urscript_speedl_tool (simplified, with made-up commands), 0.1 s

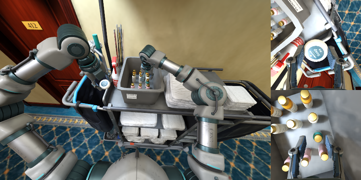R 87 421 506, 12 94 32, 95 -1 -32, 44. L -151 306 316, 6 96 26, -69 23 -68, 51. Base. Head 3 48. Camera 1853, 0 75 67, 100 0 0

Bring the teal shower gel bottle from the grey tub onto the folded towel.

right: speedl(in_tool([-0.020, 0.003, 0.119, 0.00, 0.00, 0.00]), a=5)
right: rq_move(139)
left: speedl(in_tool([0.000, 0.000, 0.000, 0.00, 0.00, 0.00]), a=5)
left: rq_move(136)
set_base([0.000, 0.000, 0.00])
set_head([0.00, 0.00])
